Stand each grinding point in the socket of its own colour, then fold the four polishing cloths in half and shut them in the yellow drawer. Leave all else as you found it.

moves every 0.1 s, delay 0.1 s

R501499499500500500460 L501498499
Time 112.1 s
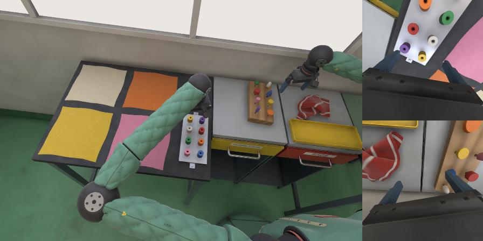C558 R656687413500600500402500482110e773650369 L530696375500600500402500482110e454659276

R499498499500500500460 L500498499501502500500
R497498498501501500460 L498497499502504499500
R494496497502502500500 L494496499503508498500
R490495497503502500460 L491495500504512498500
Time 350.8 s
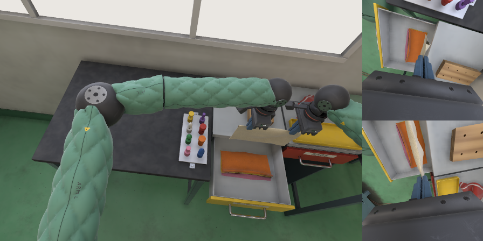C558 R626671343500600500510500599002e696628238 L584671347500600500510500600002e459610325

R499533504e497512506 L499534504e510523502
R499534504e497511505 L499534503e511523501
R500533503 L500533503e509521500
R500534502e496515506 L500534502
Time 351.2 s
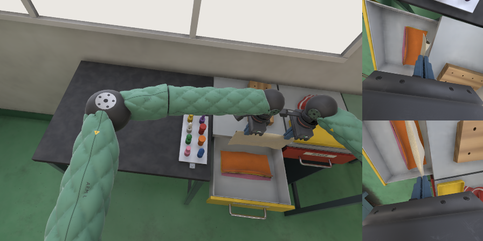C558 R626684345500600500510500599002e695631238 L584684349500600500510500600002e460616325

R500534503e495512508 L499532503
R499531504e494511509 L499531503
R498526502 L498527502
R499516501 L499516502
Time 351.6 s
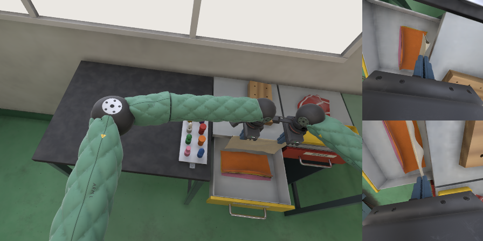C558 R627700346500600500510500599002e694637240 L584700350500600500510500600002e461624325

R499507500 L499507500
hold
L499498498
hold
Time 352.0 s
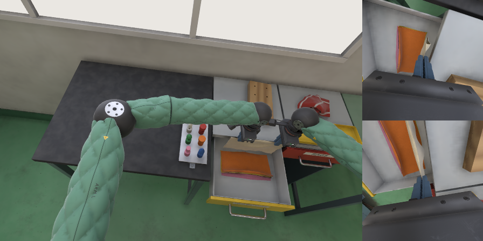C558 R627703347500600500510500599002e694638240 L584703351500600500510500600002e462626325

hold
hold
R499498499
hold
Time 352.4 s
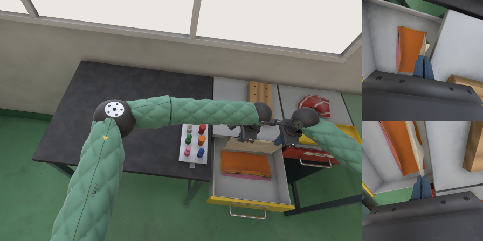C558 R627703347500600500510500599002e694638240 L584703351500600500510500600002e462626325

hold
hold
hold
hold
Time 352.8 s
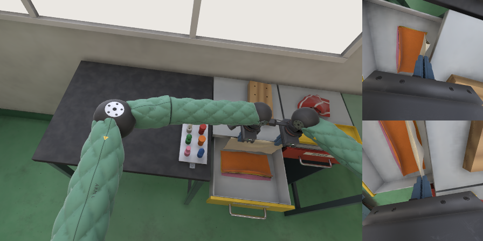C558 R627703347500600500510500599002e694638240 L584703351500600500510500600002e462626325

hold
hold
hold
hold
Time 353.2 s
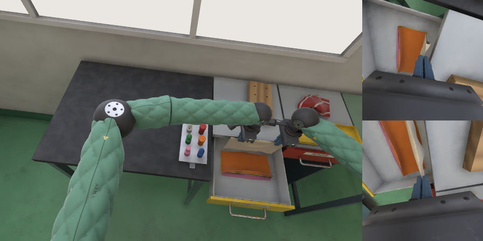C558 R627703347500600500510500599002e694638240 L584703351500600500510500600002e462626325

hold
hold
R499501500 L499501500
R499505500 L499505500
R499510500501500500500 L499510501501500500500
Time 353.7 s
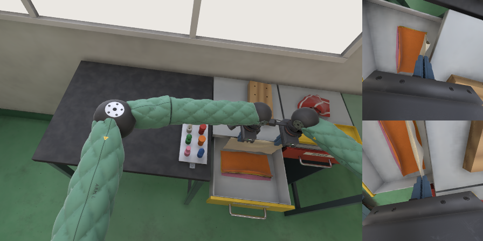C558 R627704347500600500510500599002e694638240 L584704351500600500510500600002e462626325

R499514501502500499500 L499514501502500500500
R499516502502500499500 L500516501
R499516501502499500500 L500516501502500499500
R499515499503500500500 L499515499503500499500
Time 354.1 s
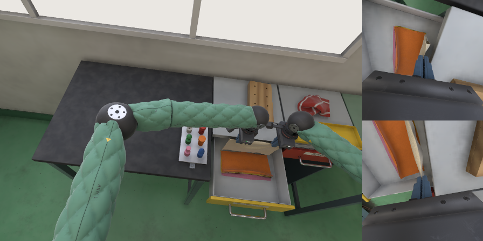C558 R627711348500600502510498600002e694641240 L585711352500600502510498600002e463630325

R499513496504500499500 L498514496504500499500
R498512492505500499500 L498512492505500499500
R498512490506500499500 L498512490506500499500
R498511488507500500500 L498511489506500500500
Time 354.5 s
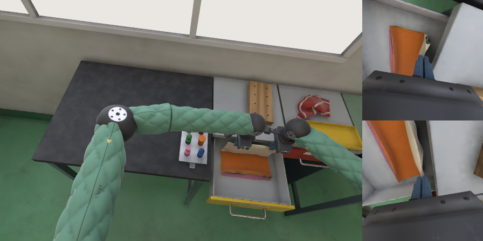C558 R626717346501600509510491599002e695643236 L584717350501600509510491599002e462632325

R499511488507500500500 L498512488506500500500
R498510488506500499500 L498511487506500499500
R497509488505500499500 L498510488506500499500
R498510487505500499500 L497510487505500499500e504505499
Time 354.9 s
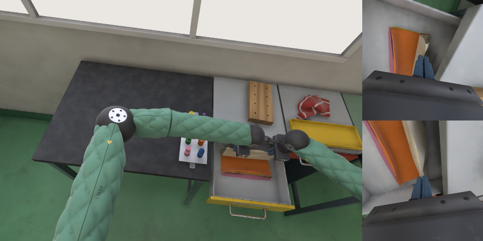C558 R626722341502599516509484598002e697644232 L584722346502599516509484598002e461633325

R498510487506500500500 L497510487505500500500e505505499
R498509487506500500500 L498509486506500500500e506506499
R498510486505500499500 L498510486506500500500e506508499
R498509486506500499500 L498509486506500499500e506506499
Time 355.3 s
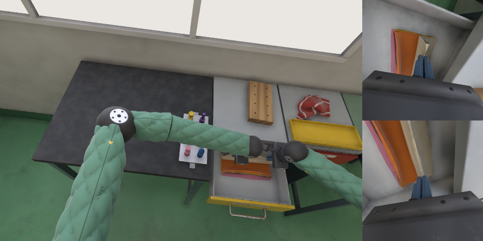C558 R626727336502597525509475596002e700645225 L583727340502597525509475596002e462634325

R497508486506500499500 L497508487505500499500e507506499
R498508486506500500500 L497508486505500499500e508507499
R497508486505500500500 L498508486505500499500
R498507486505500499500 L498507485505500500500
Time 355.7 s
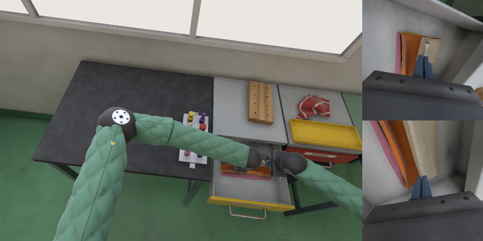C558 R625731331503595532509468594002e701645220 L583731335503595531509469595002e462635325

R498506485505500499500 L497506485505500500500
R498506485505500499500 L497506485505500500500
R497505485504500500500 L497505486504500499500
R498504487503500500500 L498504487503500499500
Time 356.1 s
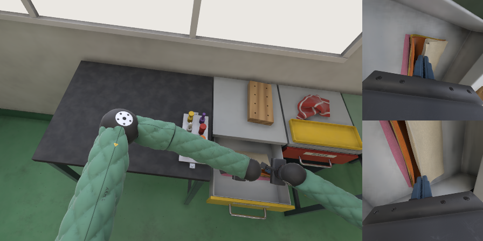C558 R624734324504592539509461592002e703646213 L582734328504592538509462592002e464637324

R499502492502500500500 L498502492503500500500
R499501496 L499500496
R499499498 L499500498
L499499499
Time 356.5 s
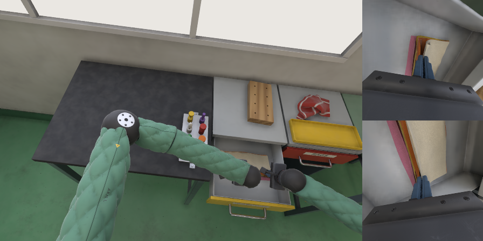C558 R624735322504592540509460591002e703646211 L582735326504591541509459591002e465637324

hold
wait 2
R499498499501500499518 L499498499500500500518
hold
R499499499500500500500
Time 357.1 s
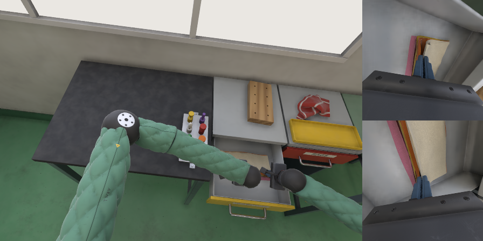C558 R624735322504591541509459591018e703646211 L582735326504591540509459591011e465637324

hold
hold
hold
R498497498 L499497498
R498495497499500500500 L499495497499500500500
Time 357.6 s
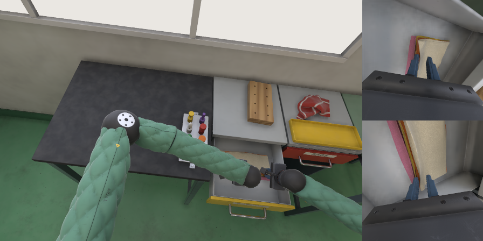C558 R624735322504591540509459591020e703646211 L582735326504591540509459591020e465637324

R499492495497500500500 L499493495497500500500
R499490494496500500500 L498491494496500500500e501498500
R498487494495500500500 L498487494495500500500
R499484494494500501500 L498483495493500500500
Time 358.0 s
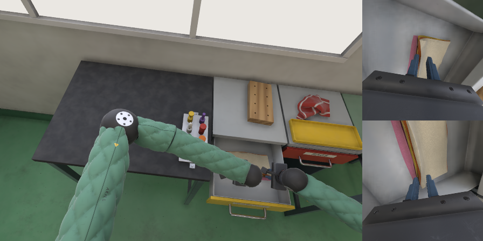C558 R624733320504593536509463593020e704645211 L582733324503593536509463593020e464636324

R499480495492500501500 L498481495491500501500
R499477496489500501500e498491513 L499478495490500501500
R499475498488500501500 L500475497489500501500
R499472501488500501500 L499473501489500501500
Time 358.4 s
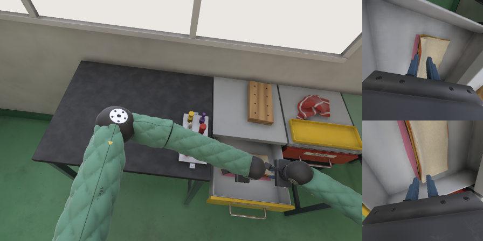C558 R624723319502597522510478597020e704641214 L582723323502598522510478597020e460633325

R499471503489500501500 L499471504489500501500e497492501
R499471505490500501500e495495519 L500471504489500501500
R500476504491500501500e495496517 L500475504491500501500
R499481503494500500500e496494514 L500481503494500501500
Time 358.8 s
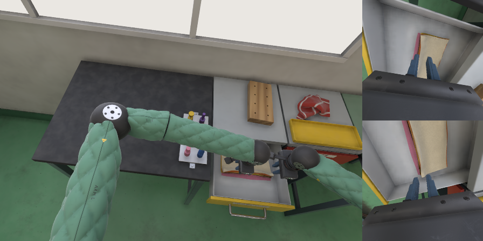C558 R624712321500600508510492599020e702638219 L582712325501600507510492599020e458628325

R499493499 L499493500e503508499
Re498503505
R499498499500500500500 Le503505500
Re498508505
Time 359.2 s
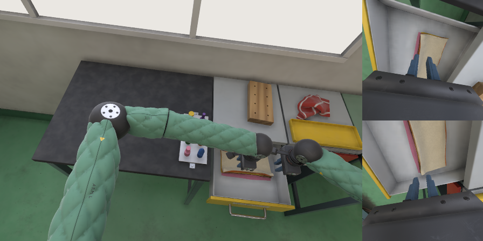C558 R624711320501600505510495599020e702639220 L582711325500600505510495599020e458629325

hold
hold
hold
hold
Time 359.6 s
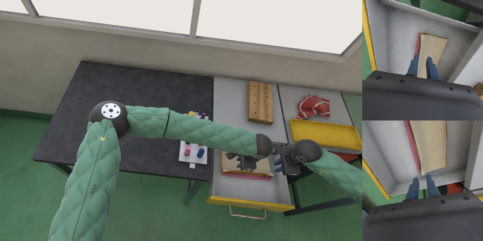C558 R624711321501600505510495599020e702638220 L582711325500600505510495599020e458628325

R497497493499500500510 L498490499
R495495485 L496481498499500500500
R491492474499500500500 L494467497498500500500
R488491466498500500500 L493456495497500500500
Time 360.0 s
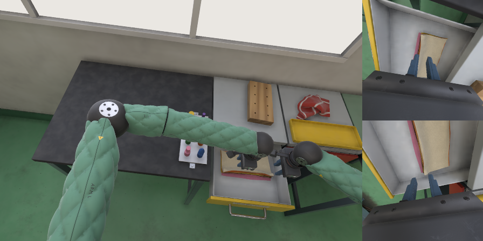C558 R622710315500600504510496599030e703637217 L581704325500600504510496599020e456625325

R484493463 L492451495497500500500
R481497464498500500500 L489452495497500500540
R478500467 L479462494498500500540e484482499
R476501468498500500500e500501500 L468469493499500500540e473484498
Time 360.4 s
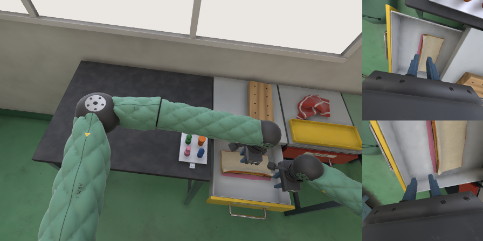C558 R615708301500600502510498600030e704637213 L576686323500600500510500600037e450616325

R474502467 L460472492500500500540e465486497
R474501467 L458474490500500500540
R475504466 L457476490500500500540
R476505468499500501500e498503503 L457475490499500500540
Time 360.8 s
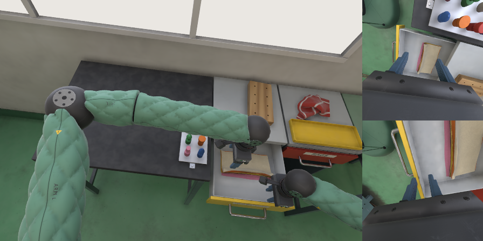C558 R605710287501600501510499600030e705639212 L559675319501600500510499599092e433610323

R476510470 L457479491
R476514472 L455483492
R478519475501500500500 L452491493500500501500
R483519482502500499500 L452496495e458502488
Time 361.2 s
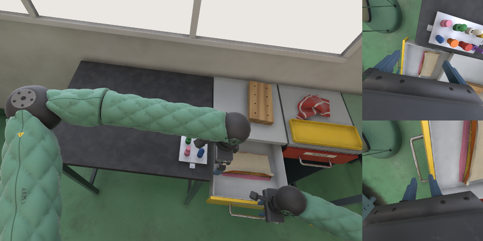C558 R596716276500600501510499600030e704642214 L541669316501600500510500599110e415607319

R489522489504500499500 L450499496e455502485
R495523495505500500500 L451499495e454502483
R499525499506500500500 L450499495e455505481
R500522500506500499500 L451498495e455504479
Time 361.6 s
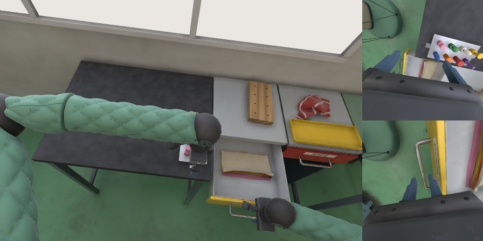C558 R593726273501600507510493599030e703646214 L521669314501600500510500599110e395607311

R500521500506500499500 L450499496
R500518501506500499500 L450499495
R500517501506500499500 L450499495
R499516501506500499500 L450500495e455507470
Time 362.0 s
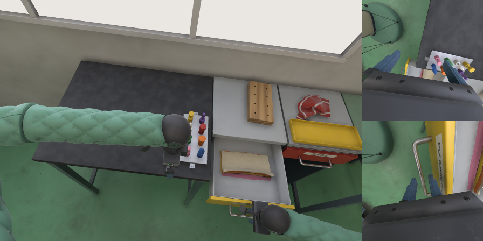C558 R594734274502599515509484598030e702650213 L501669312501600500510500599110e375609299

R499515501506500500500 L451499496e460504469
R500515501506500500500 L452499496e460503467
R500512501504500499500 L462499496
R499508500503500499500 L474499497
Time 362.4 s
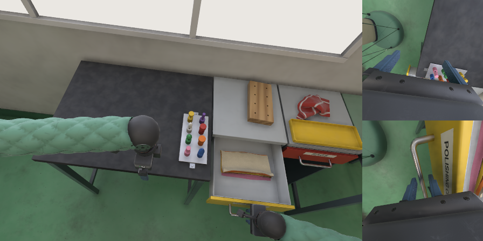C558 R594741275502597523509477597030e702653212 L482669311501600500510500599110e359610286

L487499499
hold
hold
R500499499
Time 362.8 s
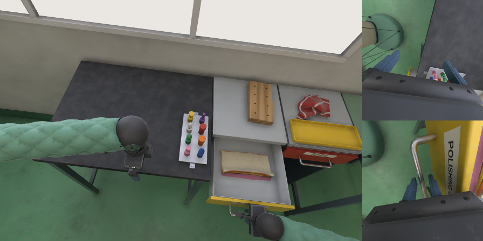C558 R593742275503597524509476597030e702653212 L479669311500600500510500599110e356611283

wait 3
L499499499
hold
hold
R500499503501500500486
R501499507
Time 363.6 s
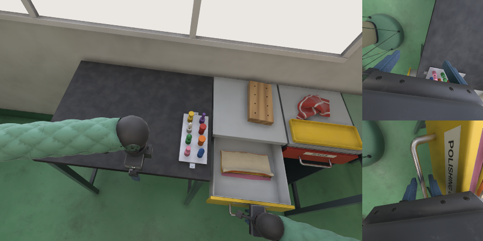C558 R594742275503597524509476597030e702653212 L479669311500600500510500599110e356611283

R501498514502500500500
R502498520503500500500e497498512
R502498524503500500500e497499513 L499499499
R502498524503500500500
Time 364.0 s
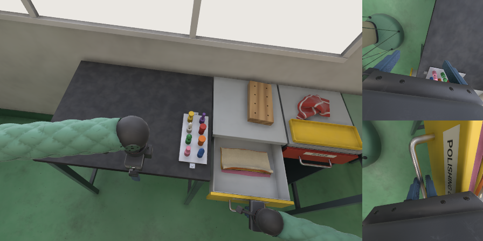C558 R595742282503596527509473596016e701653215 L479669311500600500510500599110e356611283

R502498523503500499500
R503497524504500499500
R503497524504500499500
R503498524504500500500
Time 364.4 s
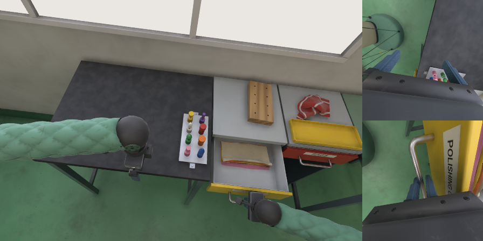C558 R596742292503595531509469595016e700654218 L479669311500600500510500599110e356611283

R502498524503500500500
R503498524503500500500
R503497525503500499500
R503497524504500499500e495500514
